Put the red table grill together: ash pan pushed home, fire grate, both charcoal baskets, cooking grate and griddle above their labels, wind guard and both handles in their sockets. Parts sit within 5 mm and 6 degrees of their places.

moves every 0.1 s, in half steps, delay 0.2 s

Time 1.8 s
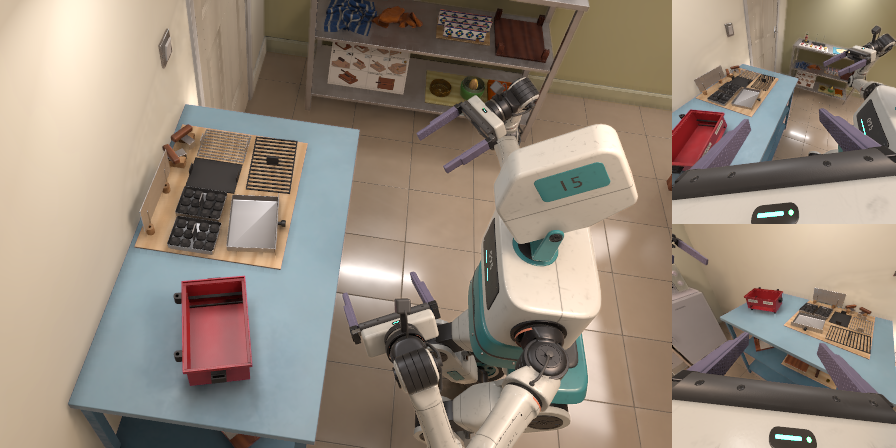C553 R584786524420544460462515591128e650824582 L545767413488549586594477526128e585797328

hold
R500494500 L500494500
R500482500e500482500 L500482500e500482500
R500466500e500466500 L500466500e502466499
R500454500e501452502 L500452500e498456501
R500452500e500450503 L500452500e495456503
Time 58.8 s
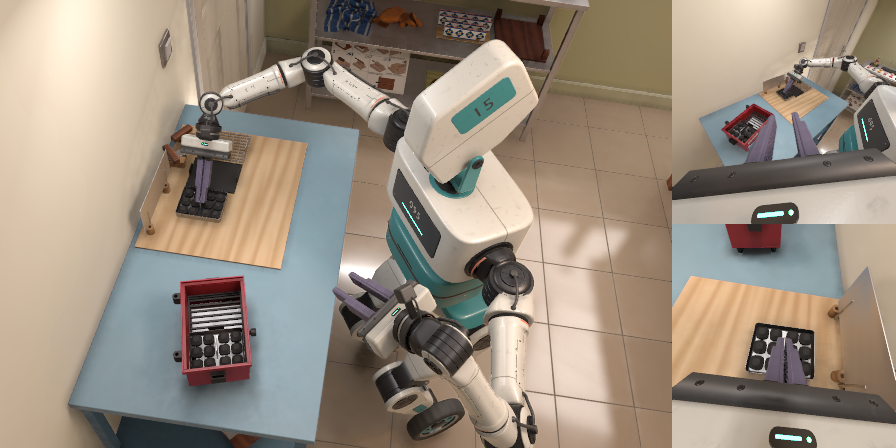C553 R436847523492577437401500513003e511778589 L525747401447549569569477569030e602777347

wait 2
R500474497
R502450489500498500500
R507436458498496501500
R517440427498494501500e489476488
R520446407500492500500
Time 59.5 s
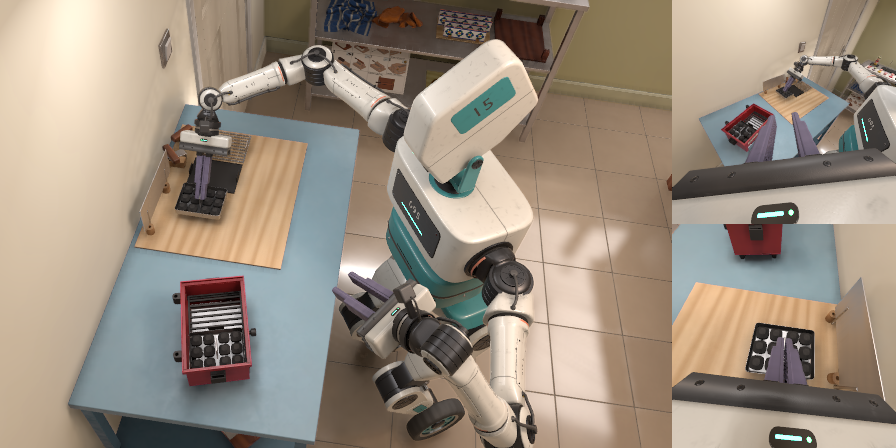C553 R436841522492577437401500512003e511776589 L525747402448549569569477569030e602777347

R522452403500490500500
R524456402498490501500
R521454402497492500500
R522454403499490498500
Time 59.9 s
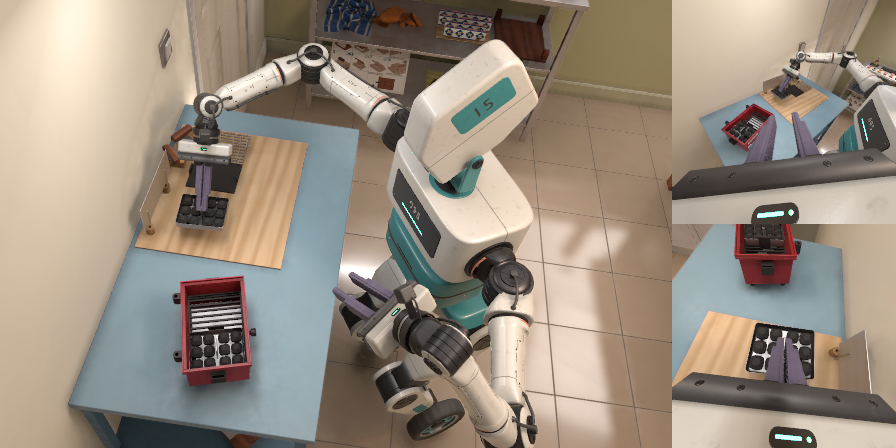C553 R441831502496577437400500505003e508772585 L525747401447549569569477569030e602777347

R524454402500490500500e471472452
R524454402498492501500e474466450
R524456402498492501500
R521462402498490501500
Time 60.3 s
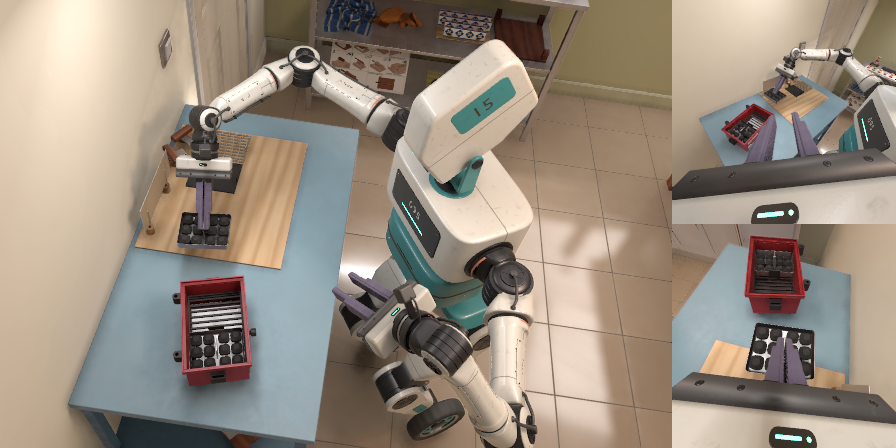C553 R446821480501577437400500499003e501767575 L525747401447549569569477569030e602777347

R521470399498490501500
R525484397500490500500
R525494397500490500500
R522504401497492500500
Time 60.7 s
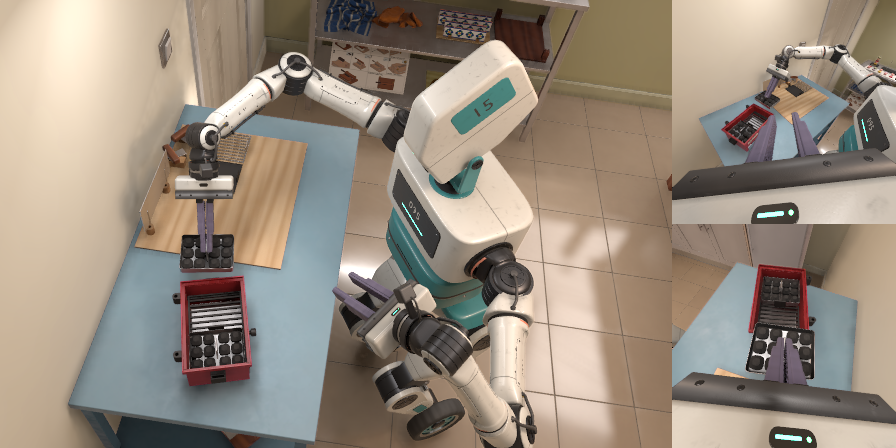C553 R451815459505577437400500491003e495762562 L525747402447549569569477569030e602777347

R521506409497492500500e485500427
R516504432500494500500e493494441
R509502457
R504500482
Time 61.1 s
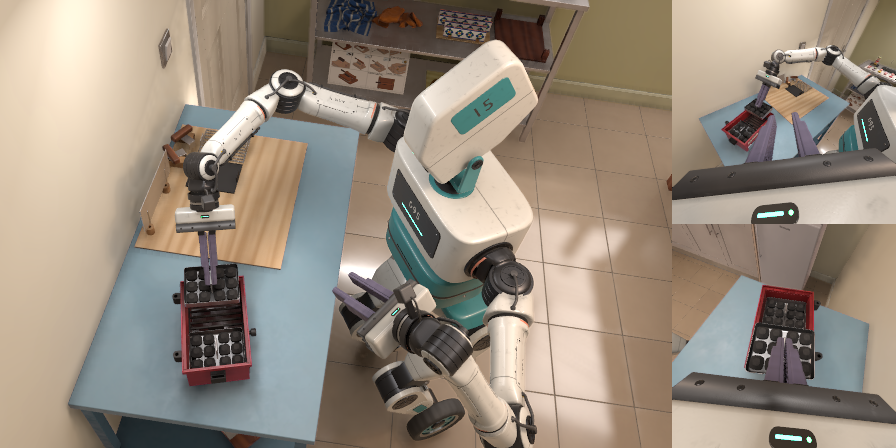C553 R456816438510577437401501484003e491761544 L525747401447549569569477569030e602777347

hold
R500496503498498501500
hold
hold
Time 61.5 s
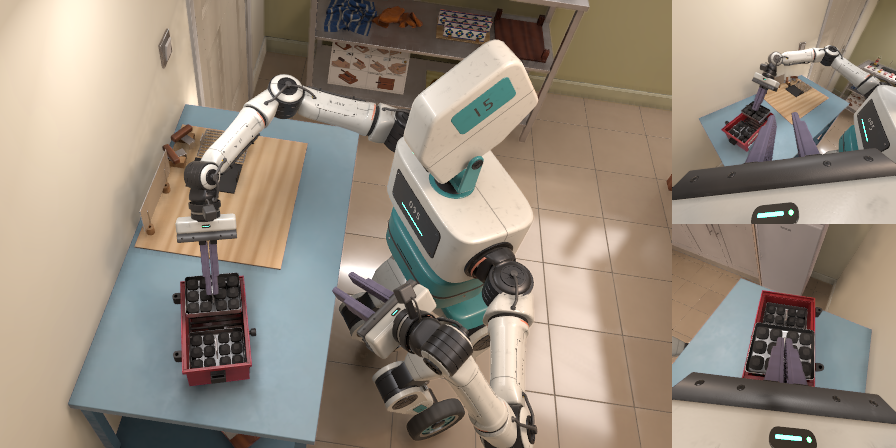C553 R457816434510577437401500484003e490761539 L525747402447549569569477569030e602777347

R500512500
R498530501
R498546501499500498500
R498552501
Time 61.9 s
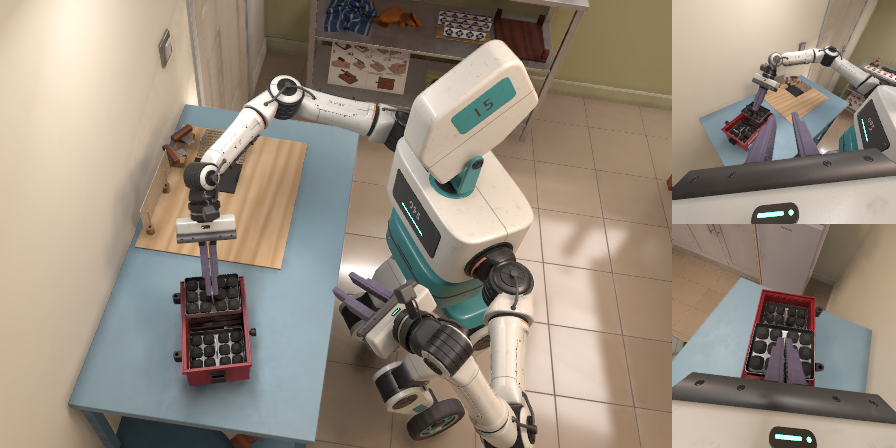C553 R457818434510577437401500483003e490762539 L525747401447549569569477569030e602777347

R501550502
R501546502
R501534502
R500520500
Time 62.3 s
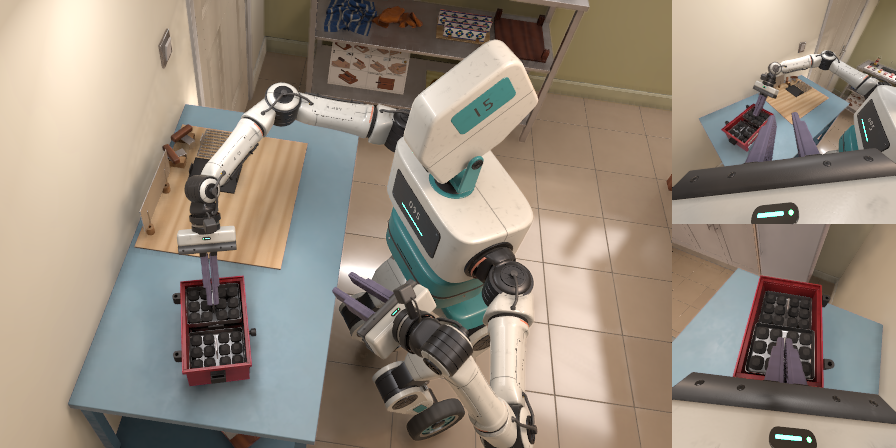C553 R456830434511577437401500483003e489767539 L525747401447549569569477569030e602777347

R500506500
hold
hold
R500500500500500500520
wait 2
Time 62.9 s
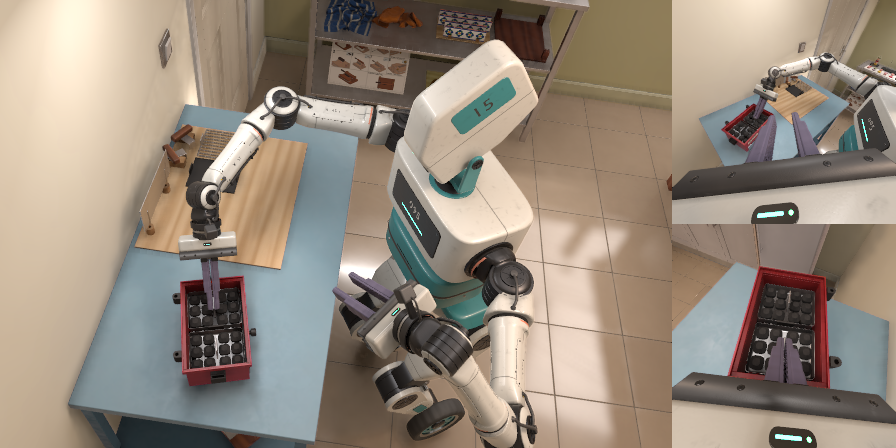C553 R456834434511577437401500483003e489770539 L525747401447549569569477569030e602777347

hold
hold
hold
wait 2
R501480502
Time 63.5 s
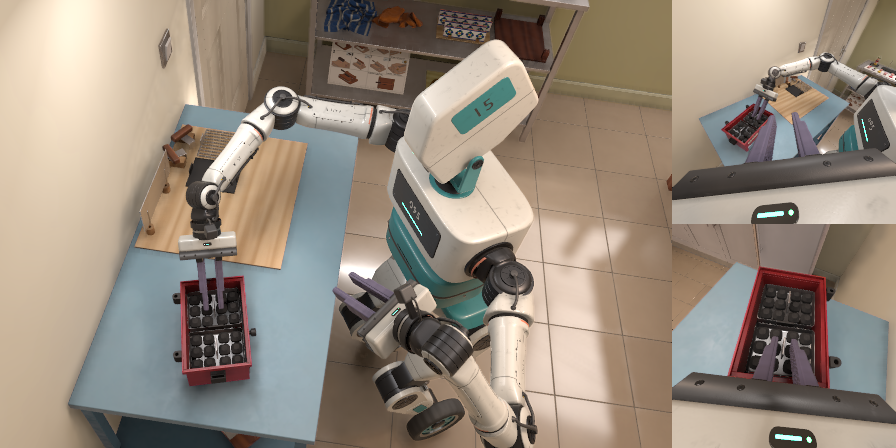C553 R456834434511577437401500483023e489770539 L525747401447549569569477569030e602777347

R501458504
R501446522502502499500
R504450547502504499507
R505466575501504502500e517472572
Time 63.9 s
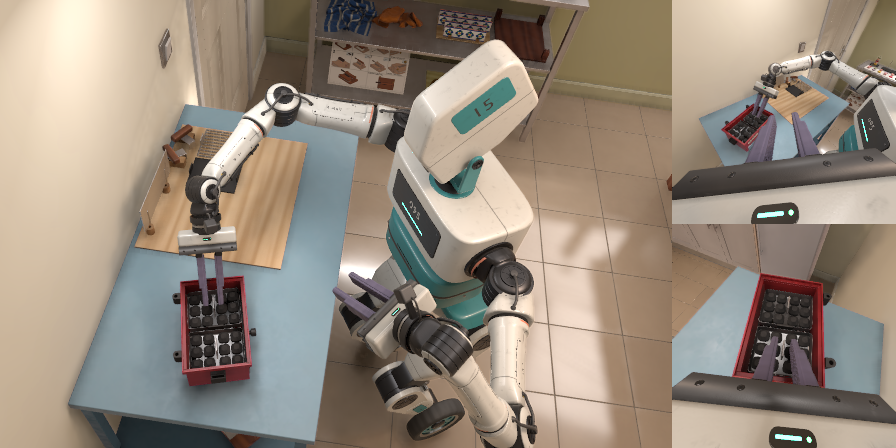C553 R456828435511577437401500483023e489768540 L525747401447549569569477569030e602777347

R505486597501504502500e524482589
R507500606502506499500
R508506607502506499500
R506510609502506499500
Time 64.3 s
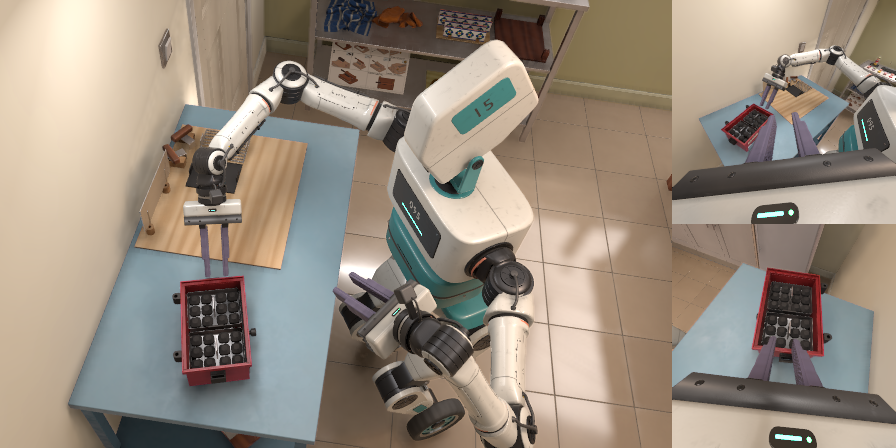C553 R457822452508578437401500487030e493763554 L525747401447549569569477569030e602777347

R506514609503506498500
R508514607504504499500
R507512606503504500500
R508514607503506500500e553516568
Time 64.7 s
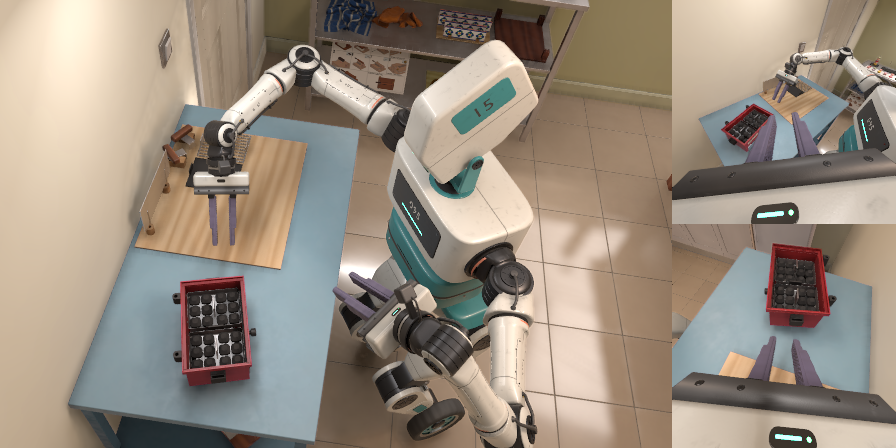C553 R459824476505578438400500492030e501766574 L525747402447549569569477569030e602777347

R508514607502506499500
R507514606502506499500
R506514609504506499500
R506514609504506499500
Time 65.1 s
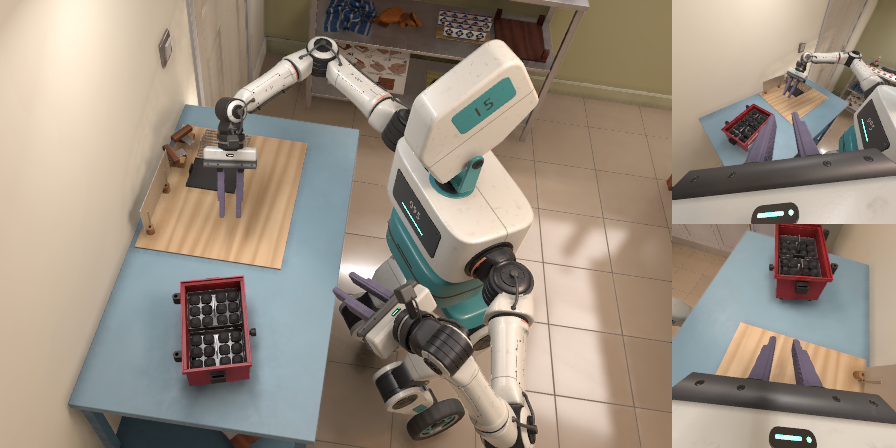C553 R460827499502579439400500497030e513770590 L525747401447549569569477569030e602777347

R507514606502506499500
R505514607502506499500
R506514609503504500500
R508514607504504499500
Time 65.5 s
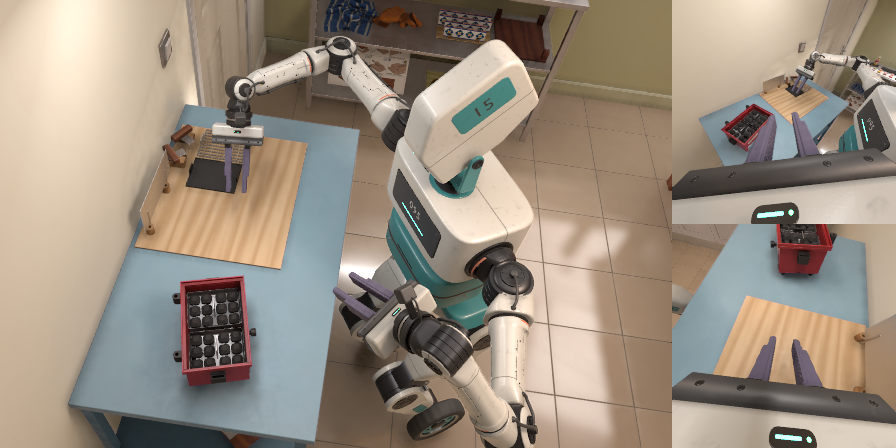C553 R461830523499580440400500502030e526776600 L525747401447549569569477569030e602777347

R507514606503506498500
R505512607502506499500e538522512
R506514609503506500500
R507514606503506500500
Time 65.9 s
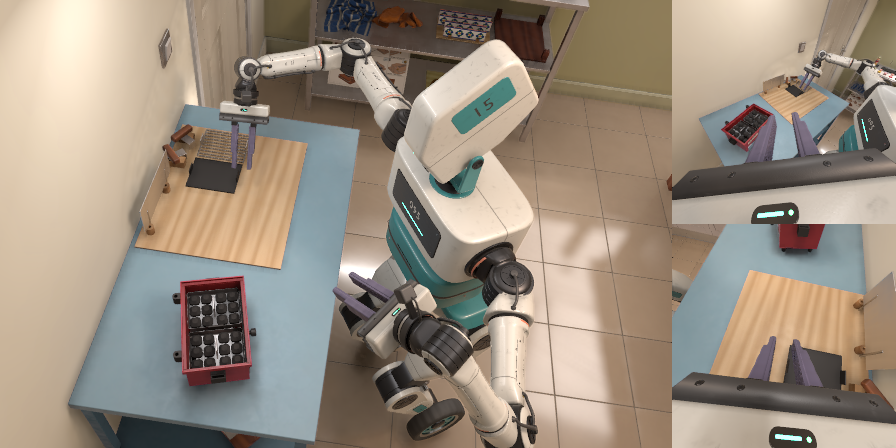C553 R462833546497581441400500506030e536781606 L525747401447549569569477569030e602777347

R507514606504506499500
R506512601503506500500
R506512594502506499500
R504510571502504499500
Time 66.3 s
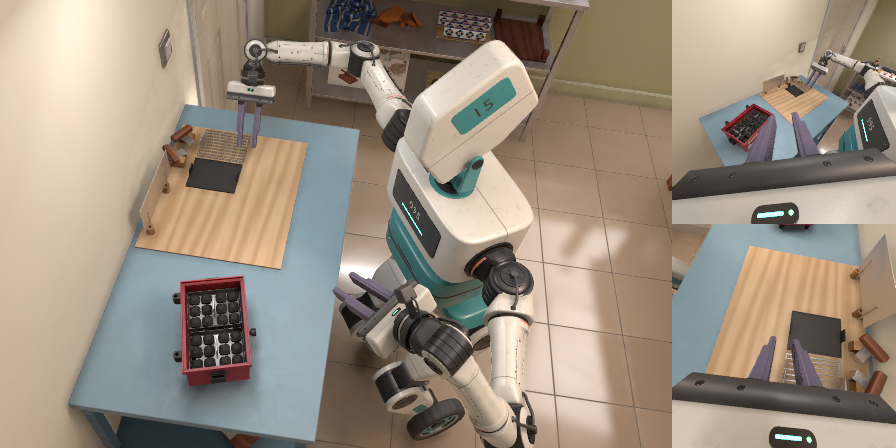C553 R464836570494581442401500510030e543784608 L525747401447549569569477569030e602777347

R501506543
R501502519503502500500
R499500506
hold
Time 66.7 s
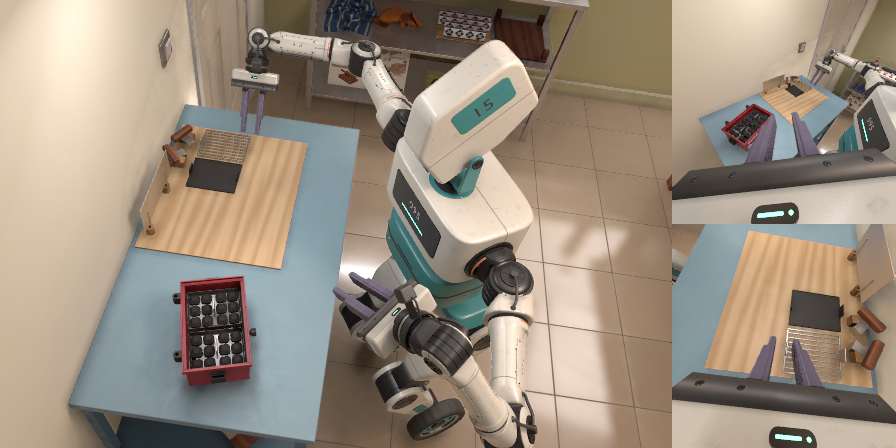C553 R465837583493582443401500513030e543784608 L525747402447549569569477569030e602777347

hold
R494512495500498500500
R489524488
R488534487
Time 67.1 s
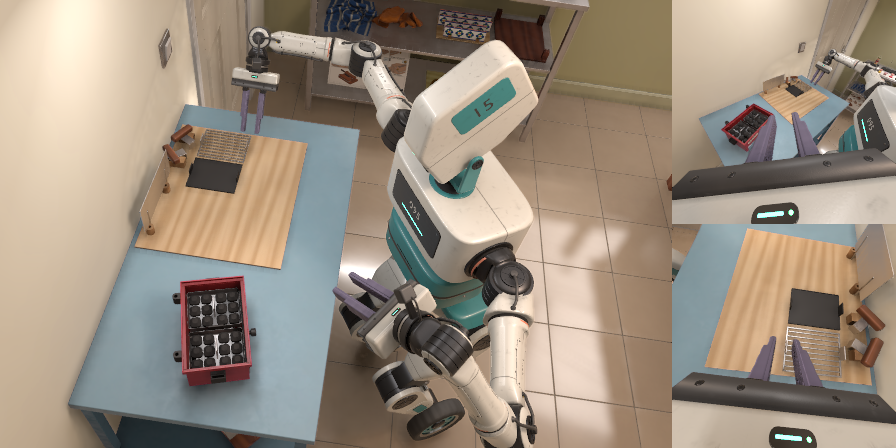C553 R464838583492582443401500513030e544784608 L525747401447549569569477569030e602777347

R487540489500498500500
R493542493
R498538497
R500528500
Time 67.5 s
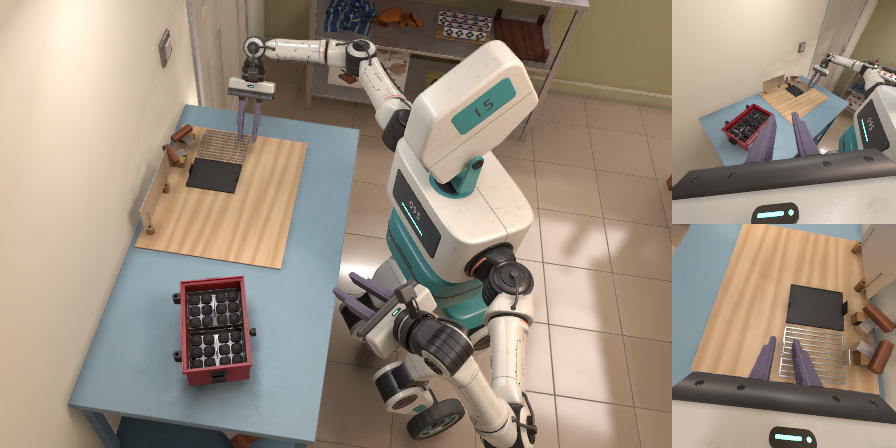C553 R462846581493582443401500512030e541783607 L525747401447549569569477569030e602777347

R500518500
hold
hold
R501500502500500500470
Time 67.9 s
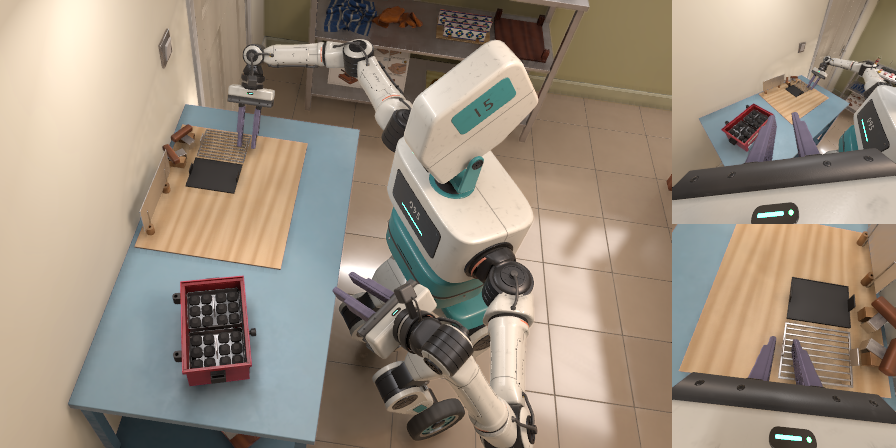C553 R462851580493582443401500512030e539782607 L525747401447549569569477569030e602777347

hold
R500500500
hold
hold
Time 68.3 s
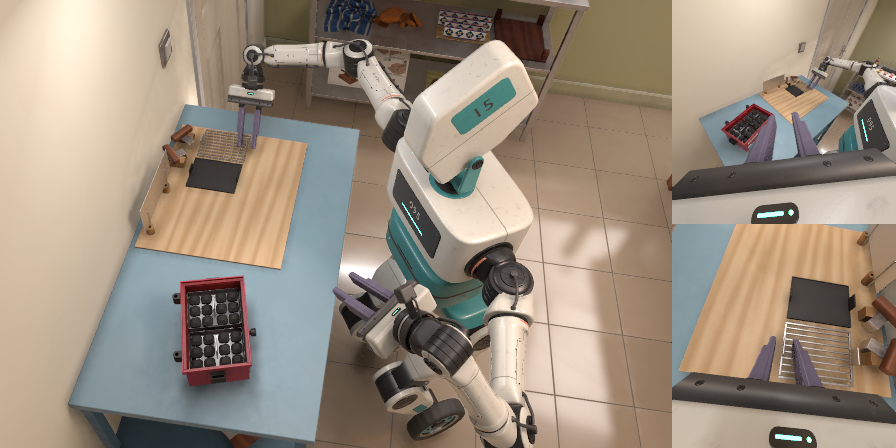C553 R462851581493582443401500512030e539782607 L525747402447549569569477569030e602777347

hold
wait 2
R500478500e504508499
R501458494
R500444473
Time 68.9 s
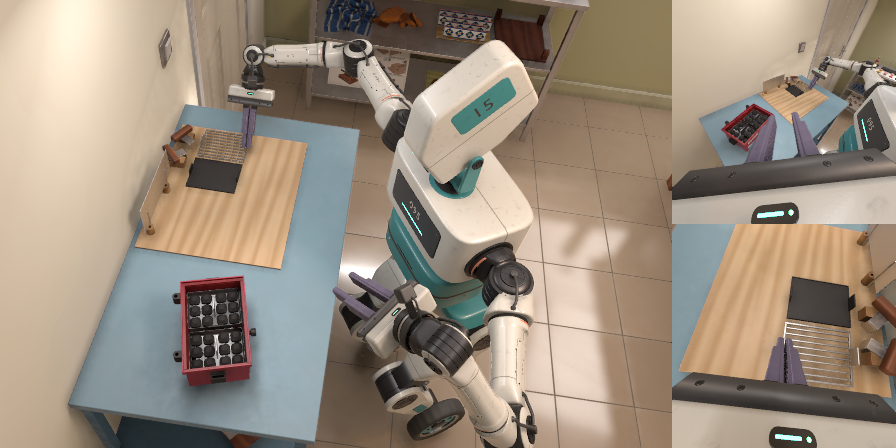C553 R462851580493582443401500512002e539782607 L525747402447549569569477569030e602777347

R506444449500498500500
R506454422500496500500
R508468404500494500500
R509474395500494500500
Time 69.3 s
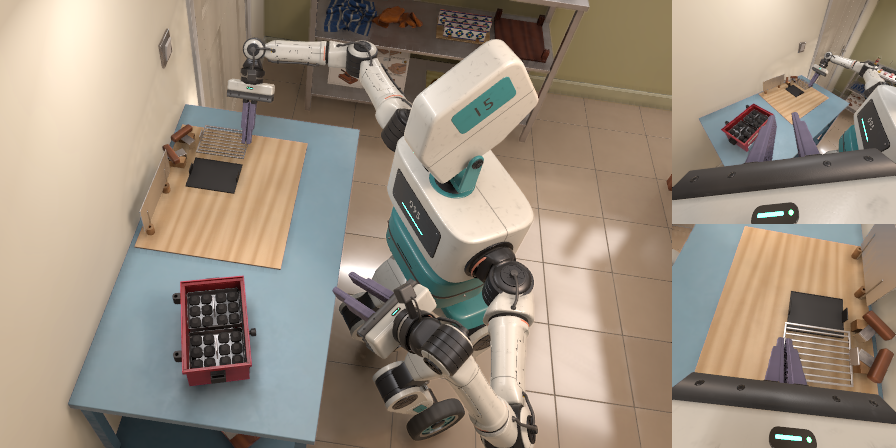C553 R462841575494582444401501511002e541784607 L525747402447549569569477569030e602777347

R509476393498494501500
R508476394498494501500
R509476395500494500500
R509476395500496500500
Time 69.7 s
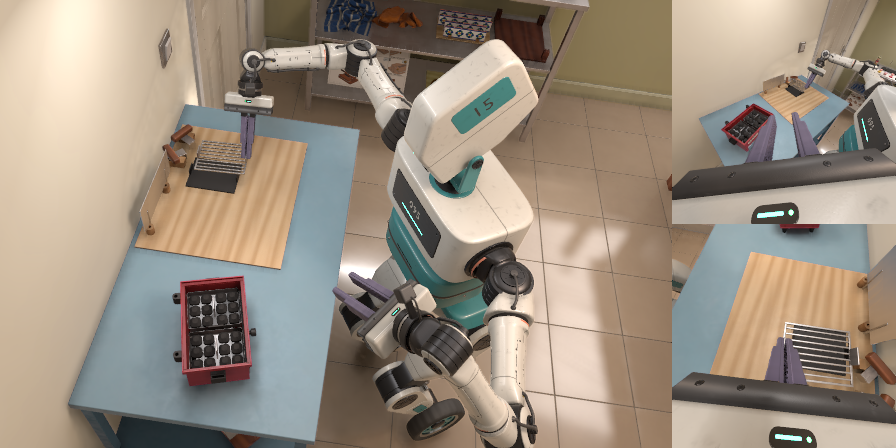C553 R464835553497583444400501507002e540782607 L525747402447549569569477569030e602777347

R509476395500496500500
R509474395498494501500
R509474395498494501500
R509476395500496500500
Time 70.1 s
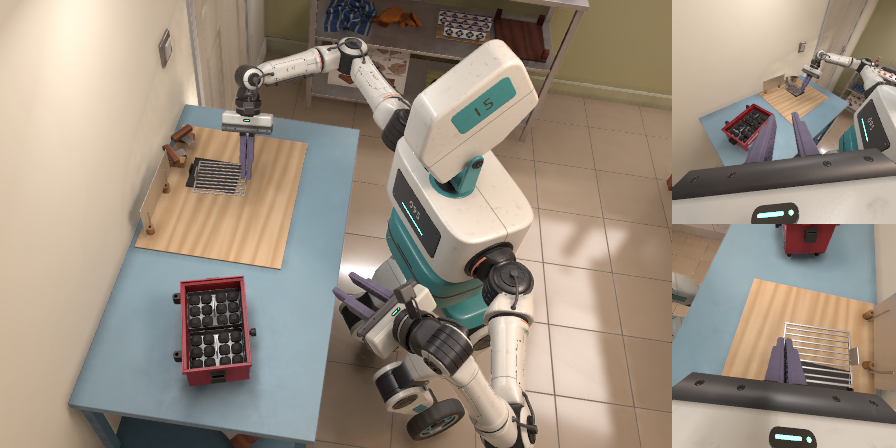C553 R467830530500584445400502504002e532779604 L525747402447549569569477569030e602777347

R509476395500496500500e446466462
R509476395501494502500e444462456
R507474397500494503500e445462451
R510476397500494500500e446466445
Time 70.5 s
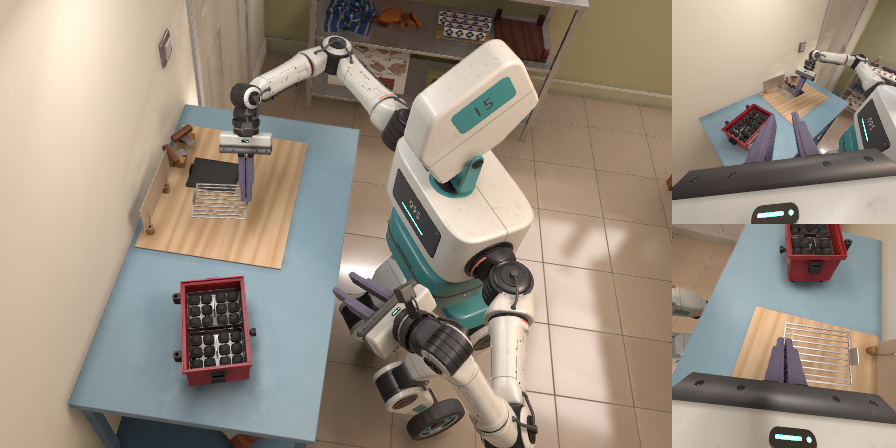C553 R469826507503584446400504500002e520773597 L525747402447549569569477569030e602776347

R509474395e446466438
R509476395498496501500e451468434
R507478397500494503500e453468428
R507478397501494502500e456466418
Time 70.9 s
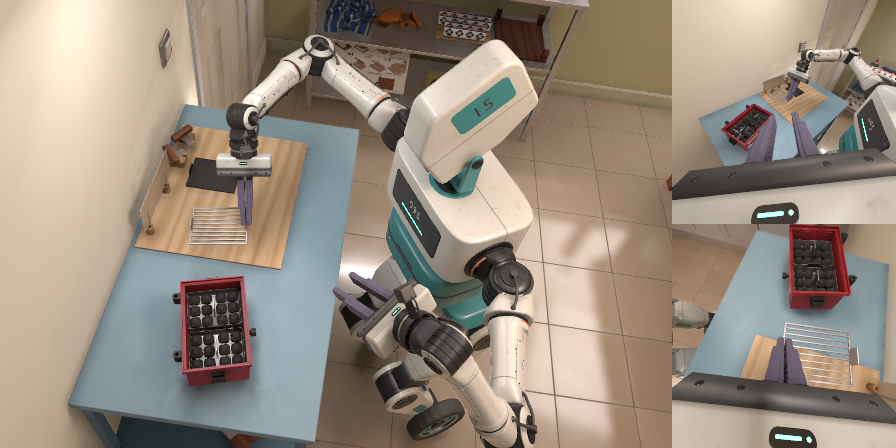C553 R471821484506584447400504496002e508765584 L525747402448549569569477569030e602777347

R508480394500496500500
R508486394498496501500
R511490394498496501500
R511494394501496502500
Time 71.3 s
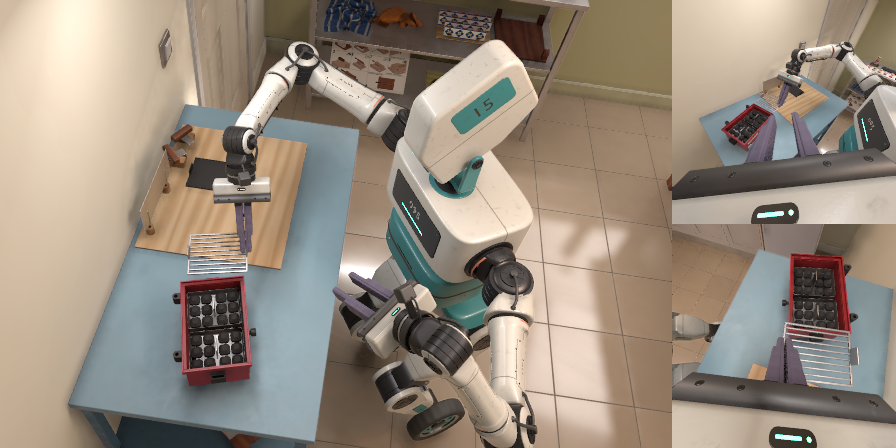C553 R473816461508585448400505492002e498758565 L525747401447549569569477569030e602777347

R508496394501494502500e482488400
R508500394e488492398
R507500397498496501500e495498400
R507500399498496501500
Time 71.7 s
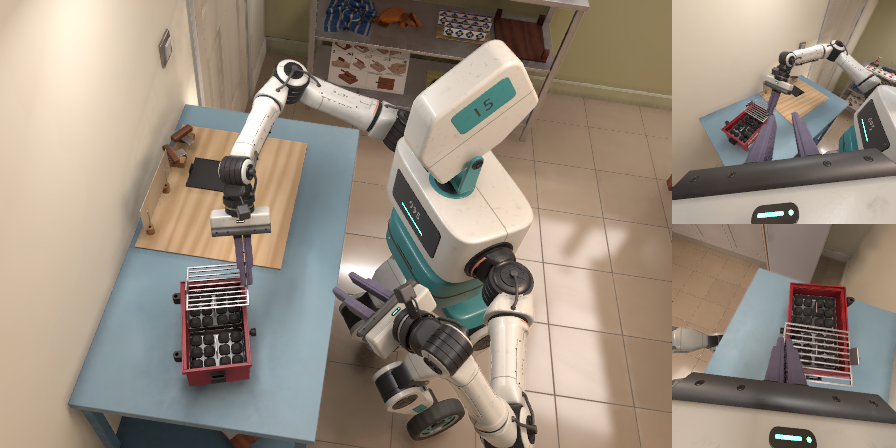C553 R476815438511585449401505488002e492755544 L525747401447549569569477569030e602777347

R507500407500496503500
R504500430500496503500
R501498457
R497498482
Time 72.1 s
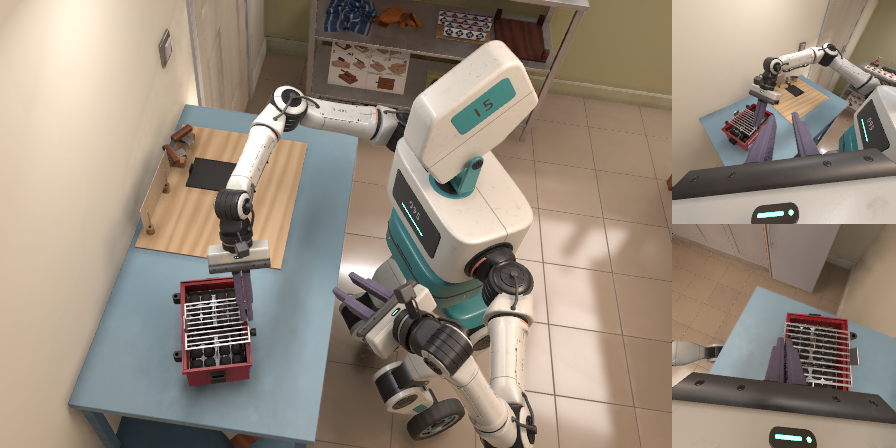C553 R478816416513586450401506484002e493756521 L525747401447549569569477569030e602777347

hold
R498498501
hold
R498500501
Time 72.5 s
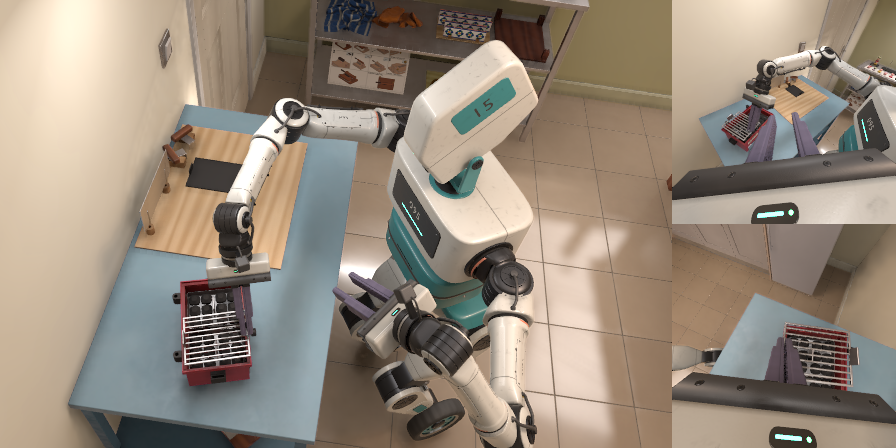C553 R478816410513585450402505483002e494757515 L525747401447549569569477569030e602777347

R498510501498500501500
R498520501497500502500
R500522503
R500518503
R498514501
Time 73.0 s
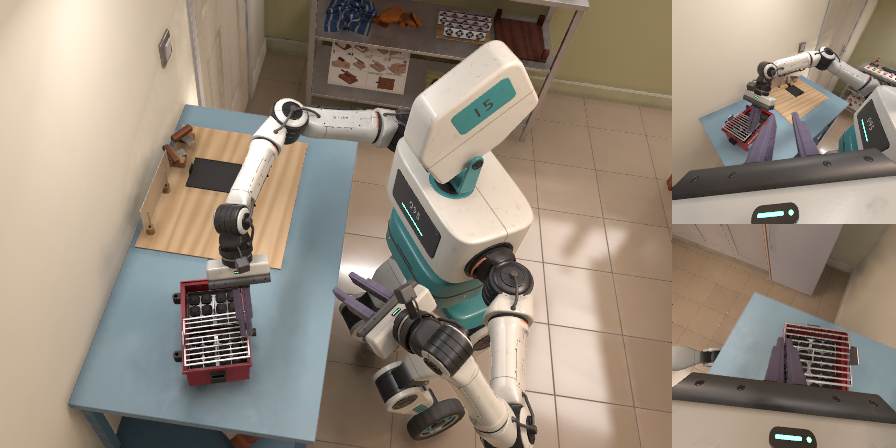C553 R478818410513585449402505483002e493758516 L525747401447549569569477569030e602777347

R499512498
R497508495
R494506492
R497504495497500502500
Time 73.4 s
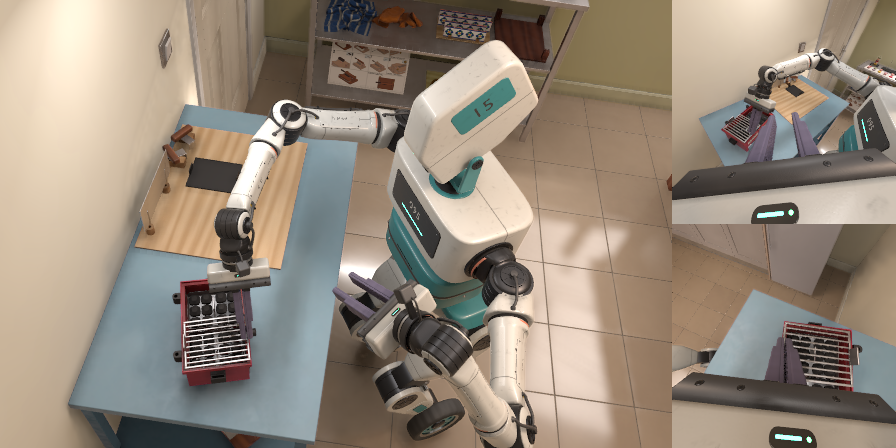C553 R478822410513585449402505483002e493760516 L525747401447549569569477569030e602777347

R499506498493500505500
R498510501490500507500
R500514503489500508500
R502510503
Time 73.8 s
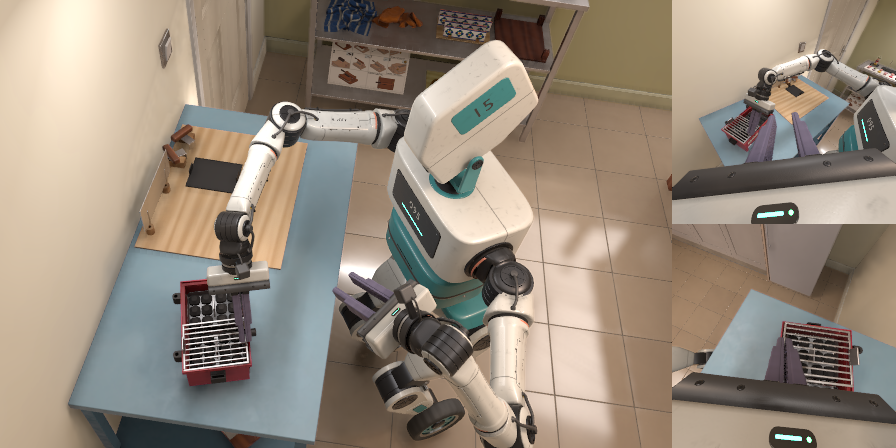C553 R477824409512584447401503483002e492761517 L525747402447549569569477569030e602777347

R502504503
hold
hold
hold
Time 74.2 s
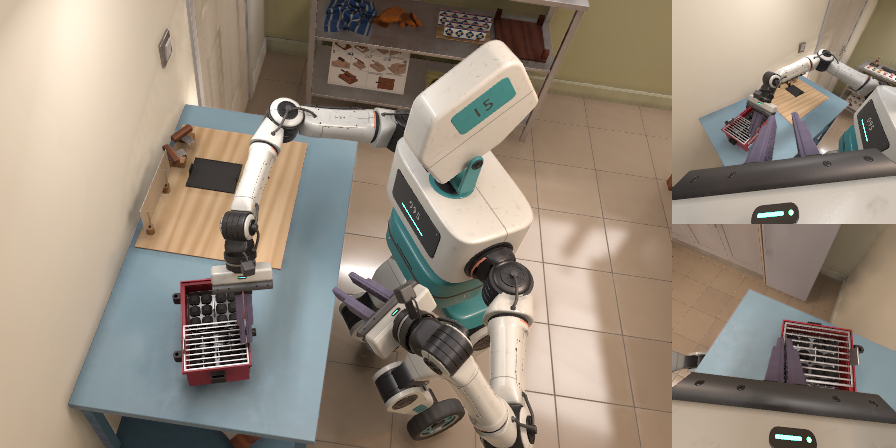C553 R478826410509582443401499483002e491762521 L525747401447549569569477569030e602777347

R500502500499500498521
hold
hold
hold
hold
